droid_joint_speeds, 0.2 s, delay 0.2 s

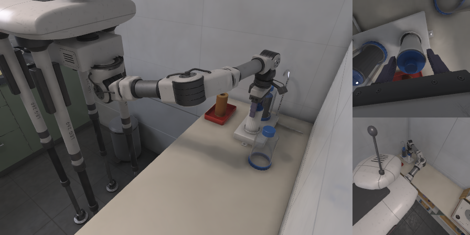R joints 5 104 -92 77 -76 91 -102, 736 339 143, 0 0 -100, -10 -99 0, 68. Torso joints 606. Base. Camera 872 -501 658, -44 69 -58, 84 54 0

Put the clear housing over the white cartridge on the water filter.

[-0.05, 0.17, 0.14, -0.36, 0.09, 0.29, -0.52, 0.38, -0.001, 0.000, 0.000, 0.00]
